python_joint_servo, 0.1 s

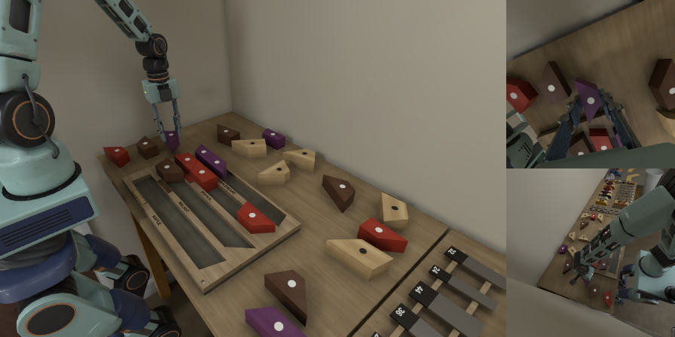R joints -37 25 -12 120 7 36 -64, 400 179 72, 0 -2 -100, 99 -11 0, 39. Torso joints 382. Base. Camera 75 -695 537, 50 65 -57, 78 -62 -3
arm.servo_j([-0.638, 0.445, -0.208, 2.090, 0.128, 0.625, -1.114])
arm.gripper.move(0.039)
torso.move(0.382)
base.move(0.000, 0.000, 0.000)

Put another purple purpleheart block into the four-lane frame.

arm.servo_j([-0.636, 0.378, -0.272, 2.084, 0.141, 0.713, -0.976])
arm.gripper.move(0.030)
